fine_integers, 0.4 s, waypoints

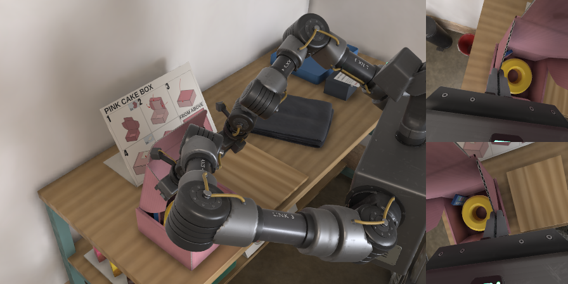R 535 32 250, 39 -10 -92, -27 -96 -1, 2. L 586 248 252, 49 -10 -86, -20 -98 0, 2. Base. Camera 46 980 1188, 37 -67 -64, -88 -48 1
53519,3173,24963,30022,-4246,6281,206,58609,24849,25163,29651,-2935,8035,195,0,0,0

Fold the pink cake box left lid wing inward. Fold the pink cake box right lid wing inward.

50654,3645,22220,29133,-3472,9084,46,55849,25875,22057,28425,-3380,10751,0,-2,1,2
